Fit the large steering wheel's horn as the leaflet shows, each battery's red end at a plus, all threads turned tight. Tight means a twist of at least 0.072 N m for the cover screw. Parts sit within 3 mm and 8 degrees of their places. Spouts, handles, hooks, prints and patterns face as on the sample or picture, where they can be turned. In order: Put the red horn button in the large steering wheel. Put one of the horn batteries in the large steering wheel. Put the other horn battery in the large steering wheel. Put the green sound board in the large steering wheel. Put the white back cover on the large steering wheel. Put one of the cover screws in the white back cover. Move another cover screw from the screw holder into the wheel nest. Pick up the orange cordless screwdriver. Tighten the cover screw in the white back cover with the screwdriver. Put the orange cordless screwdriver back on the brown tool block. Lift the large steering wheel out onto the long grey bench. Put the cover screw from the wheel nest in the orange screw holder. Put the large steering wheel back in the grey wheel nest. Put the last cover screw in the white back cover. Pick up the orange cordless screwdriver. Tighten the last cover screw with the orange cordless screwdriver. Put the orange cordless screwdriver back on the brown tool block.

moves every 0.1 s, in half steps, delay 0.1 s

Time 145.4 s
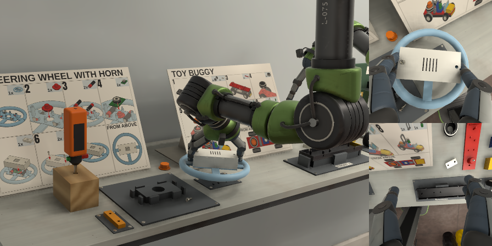C516 R601578629491599512580500560126t500425646i512574647m488574647e649540553 L531607557498582557600502501110t500563646i512435647m488435647e571551460

L589500553501512499500
L589502553501510499500
L590502554501508499500
L590502551
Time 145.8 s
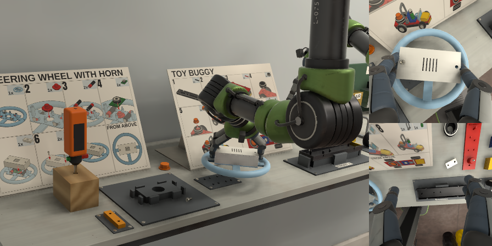C516 R601578629491599512580500560126t500425646i512574647m488574647e649540553 L546608566502582557600502494110t500563646i512435647m488435647e567552459

L590504551
L589506547501502499500
L585508545
L572514538t500473502i500525503m500526503
